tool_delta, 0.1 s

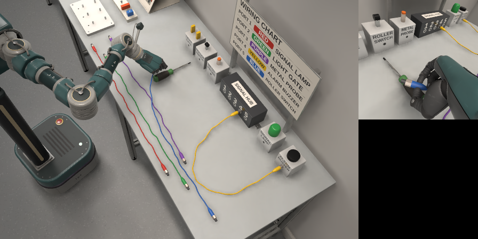R -90 1224 1015, 19 92 34, 87 0 -49, 2, tips 18 34 106, 18 57 108, 6 45 62, -10 44 55, -22 42 50. Base. Camera 1300, 0 86 52, 100 0 0

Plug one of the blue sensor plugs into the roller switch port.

R514519503492500518498t501508497i502492496m500499501r500500500l500500500
